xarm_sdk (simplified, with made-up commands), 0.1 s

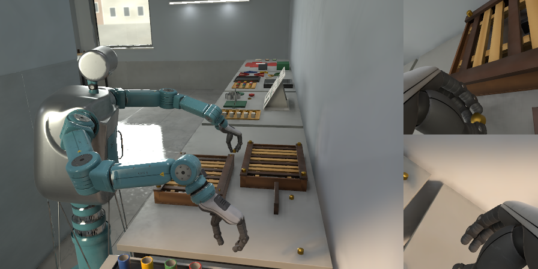R 557 -642 133, 0 1 -100, 87 -49 0, 28, tips 15 25 124, 24 68 125, 6 68 125. L 689 192 55, 0 0 -100, -92 -39 0, 10, tips 15 -34 124, 24 -60 125, 6 -58 125. Base. Camera 468 -1385 686, 4 94 -33, 100 -5 -4
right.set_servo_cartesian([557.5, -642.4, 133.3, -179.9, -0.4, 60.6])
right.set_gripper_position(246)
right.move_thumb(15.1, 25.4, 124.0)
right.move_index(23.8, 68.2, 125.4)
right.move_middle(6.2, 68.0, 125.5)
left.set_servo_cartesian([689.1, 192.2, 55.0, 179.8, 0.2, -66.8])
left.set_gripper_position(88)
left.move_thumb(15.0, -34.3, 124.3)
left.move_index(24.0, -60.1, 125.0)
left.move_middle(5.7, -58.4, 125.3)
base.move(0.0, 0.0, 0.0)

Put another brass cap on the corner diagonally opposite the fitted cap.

right.set_servo_cartesian([557.5, -642.1, 133.4, -179.9, -0.4, 60.6])
right.set_gripper_position(253)
right.move_thumb(15.2, 24.6, 124.0)
right.move_index(23.7, 68.9, 125.4)
right.move_middle(6.1, 68.1, 125.4)
left.set_servo_cartesian([683.4, 175.3, 65.0, 179.8, 0.2, -75.3])
left.set_gripper_position(0)
left.move_thumb(15.8, -44.9, 120.9)
left.move_index(23.0, -55.9, 123.5)
left.move_middle(6.3, -54.3, 123.7)
